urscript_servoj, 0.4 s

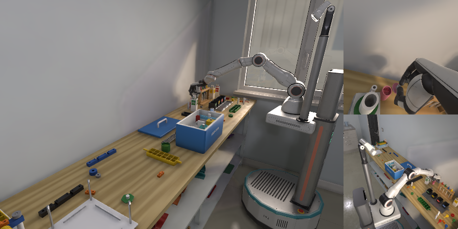R joints -16 49 70 -50 23 57, 889 200 100, 19 7 -98, 97 -16 18, 0, tips 25 52 154, 26 80 157, 10 63 90, -15 61 80, -32 59 73. Torso joints 568. Base. Camera -332 1808 666, 64 -69 -35, -73 -69 2
servoj([-0.2741, 0.8600, 1.2239, -0.8695, 0.4015, 0.9944])
rq_move(255)
set_thumb([0.025, 0.052, 0.154])
set_index([0.026, 0.080, 0.157])
set_middle([0.010, 0.063, 0.090])
set_ring([-0.015, 0.061, 0.080])
set_little([-0.032, 0.059, 0.073])
set_torso([0.568])
set_base([0.000, 0.000, 0.0000])

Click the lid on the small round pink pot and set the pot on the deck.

servoj([-0.2710, 0.8733, 1.2351, -0.9146, 0.3633, 1.0620])
set_thumb([0.025, 0.056, 0.153])
set_index([0.026, 0.076, 0.155])
set_middle([0.010, 0.064, 0.089])
set_ring([-0.015, 0.061, 0.079])
set_little([-0.030, 0.059, 0.073])
set_base([0.000, 0.000, -0.0002])
